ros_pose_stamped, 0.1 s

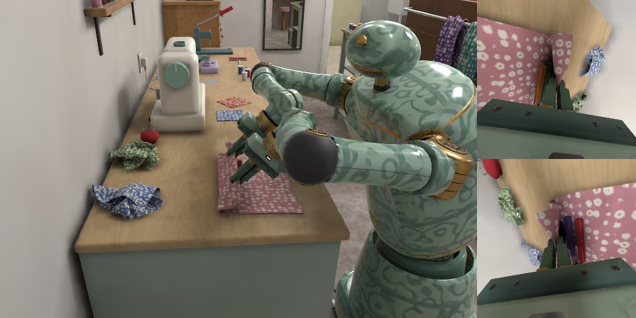R 571 -106 187, 71 -2 -70, -70 2 -71, 5. L 569 45 187, 71 -3 -70, 70 -2 71, 5. Base. Camera 622 902 686, -6 -89 -46, -100 7 0
right_pose: {position: {x: 0.5706, y: -0.1062, z: 0.1868}, orientation: {x: -0.645, y: 0.660, z: -0.276, w: 0.269}}
right_gripper: {position: 0.0047}
left_pose: {position: {x: 0.5686, y: 0.0455, z: 0.1869}, orientation: {x: 0.663, y: 0.642, z: 0.266, w: 0.278}}
left_gripper: {position: 0.0048}
base: {forward: 0.0000, left: 0.0000, turn_left: 0.000}

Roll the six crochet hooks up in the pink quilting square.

right_pose: {position: {x: 0.5678, y: -0.1069, z: 0.1826}, orientation: {x: -0.639, y: 0.654, z: -0.291, w: 0.282}}
left_pose: {position: {x: 0.5649, y: 0.0457, z: 0.1828}, orientation: {x: 0.658, y: 0.635, z: 0.282, w: 0.290}}
base: {forward: 0.0001, left: 0.0000, turn_left: 0.000}
